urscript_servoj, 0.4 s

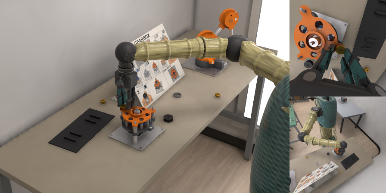R joints 85 35 97 91 86 94 -37, 818 -109 974, 1 1 -100, 100 4 1, 31. Torso joints 660. Base. Camera -120 1034 1888, 51 -69 -51, -80 -60 1
servoj([1.4845, 0.6022, 1.6916, 1.5860, 1.4966, 1.6338, -0.6375])
rq_move(185)
set_torso([0.660])
set_base([0.000, 0.000, 0.0000])

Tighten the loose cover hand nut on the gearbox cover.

servoj([1.4844, 0.5321, 1.6931, 1.5443, 1.4942, 1.6497, -0.6044])
rq_move(183)
set_base([0.000, 0.000, -0.0022])
